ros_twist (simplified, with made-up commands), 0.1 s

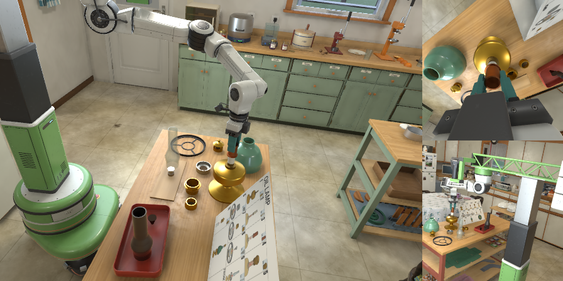R 874 -229 236, 0 -1 -100, -40 -92 1, 33. Base. Camera 782 -1097 840, 0 83 -56, 99 6 9

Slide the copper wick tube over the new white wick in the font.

twist: {linear: {x: 0.000, y: 0.000, z: 0.000}, angular: {x: 0.00, y: 0.00, z: 0.00}}
gripper: {position: 0.028}
cmd_vel: {linear: {x: 0.000, y: 0.000}, angular: {z: 0.00}}
